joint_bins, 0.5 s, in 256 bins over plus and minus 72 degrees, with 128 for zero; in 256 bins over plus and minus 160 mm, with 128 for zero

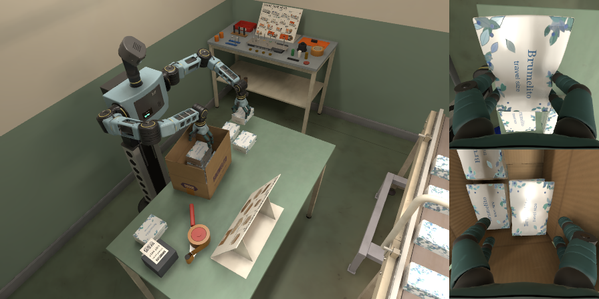R joints 99 3 -103 90 -76 79 76, 380 72 195, -9 -1 -100, -99 -14 9, 106, tips 18 -61 131, 19 61 131, -19 60 131, -19 -60 131. L joints 84 88 -106 96 -93 67 9, 392 500 90, 1 0 -100, 100 1 1, 68, tips 18 41 131, 19 -43 131, -19 -42 131, -19 43 131. Torso joints 803. Base. Camera 1196 -818 1338, -41 56 -72, 84 54 -6

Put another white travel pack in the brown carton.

144 148 138 140 136 140 124 254 128 122 127 128 134 127 128 134 127 128 122 128 137 122 143 148 132 155 155 124 128 129 128 128 127 128 128 127 128 128 129 128 129 128 128 128
